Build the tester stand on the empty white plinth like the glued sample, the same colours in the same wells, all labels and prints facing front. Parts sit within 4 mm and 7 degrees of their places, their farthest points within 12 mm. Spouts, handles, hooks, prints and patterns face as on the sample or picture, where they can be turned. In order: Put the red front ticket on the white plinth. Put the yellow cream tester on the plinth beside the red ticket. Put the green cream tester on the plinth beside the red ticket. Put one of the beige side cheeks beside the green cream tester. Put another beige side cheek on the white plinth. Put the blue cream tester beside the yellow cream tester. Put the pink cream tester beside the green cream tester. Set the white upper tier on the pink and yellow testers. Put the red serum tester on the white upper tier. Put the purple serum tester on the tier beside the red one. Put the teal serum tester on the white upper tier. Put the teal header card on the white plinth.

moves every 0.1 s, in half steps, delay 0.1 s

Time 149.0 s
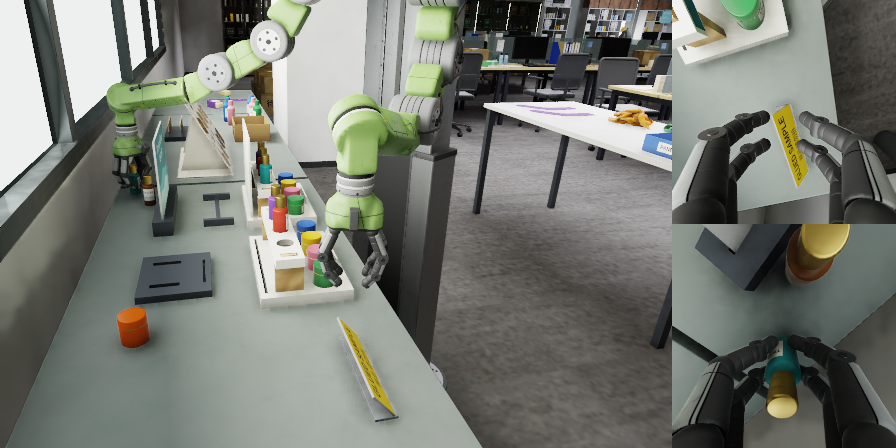C523 R348623607500600500446500416009t518487646i518512646m482513647r482485647e422540598 L507603433501600500600499494032t519524647i518476647m482476647r482524647e540550502

R517428420t500506498i500491497r500511497
R521440403498502499500 L504500498
R523454392498504499500
R521462388r500510496
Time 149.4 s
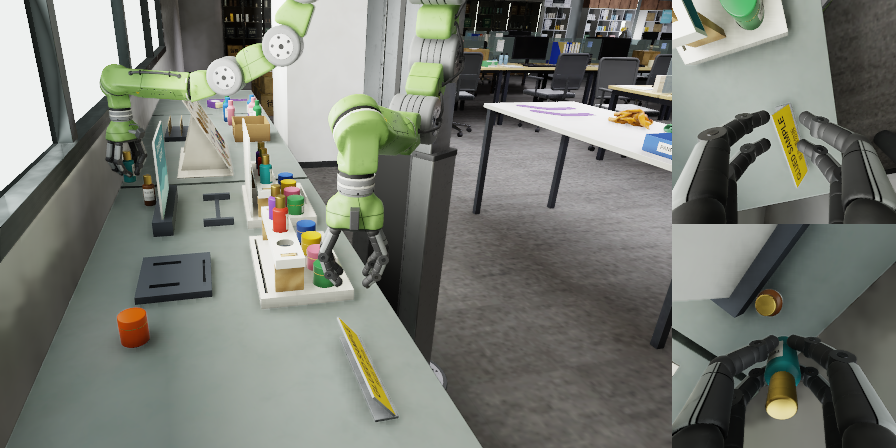C523 R351608589499600500445499417008t519487646i518511646m482513647r482486647e429541589 L508603432501600500600499494032t519524647i518476647m482476647r482524647e540550502

R523470387
R525474386498504499500
R531478388
R536478389500504500500
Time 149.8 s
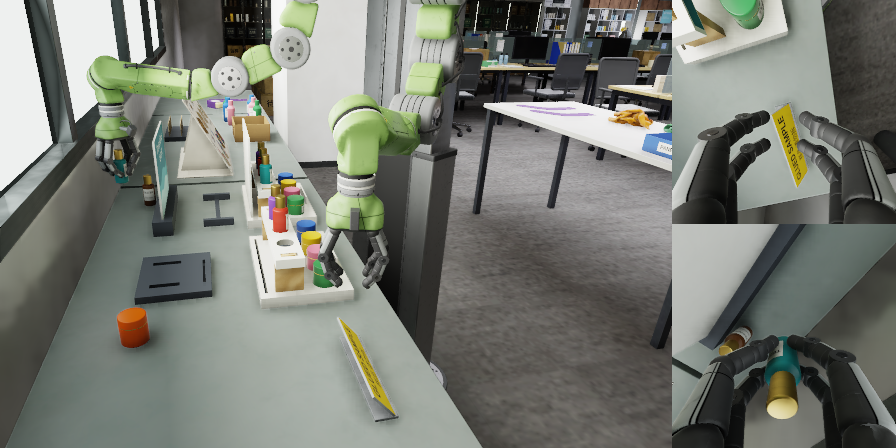C523 R355603568500600500443500418008t519487646i518511646m482513647r482486647e431540582 L508603432501600500600499494032t519524647i518476647m482476647r482524647e540550502

R543478392
R548478396498504499500
R557480401498504499500
R565480404498504499500
